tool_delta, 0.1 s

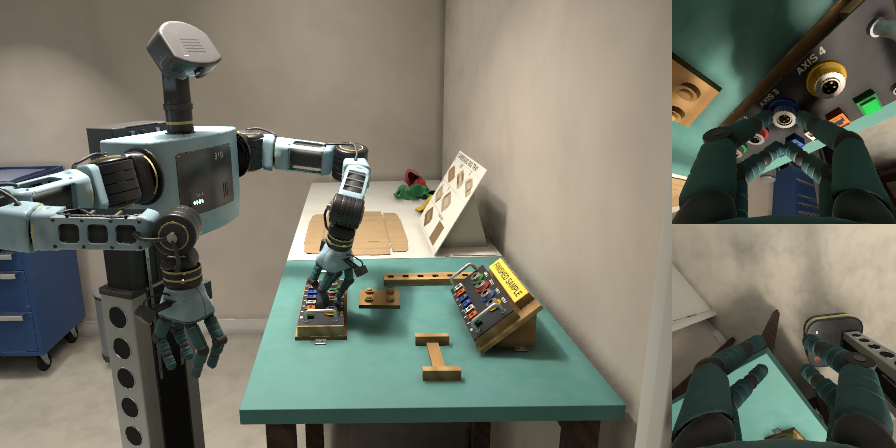R -247 450 843, 0 100 0, -85 0 53, 38, tips 18 -27 131, 19 27 131, -19 26 131, -19 -26 131. L -34 504 1255, -22 95 23, -72 0 -69, 19, tips 19 18 131, 19 -18 131, -19 -7 127, -19 6 127. Base. Camera 561, -1 26 97, 100 3 0

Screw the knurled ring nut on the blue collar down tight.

R500500500500500500501t500500500i500501500m500500500r500500500 L503490499523500569485t500492498i500512496m500501500r500499500 B500500500
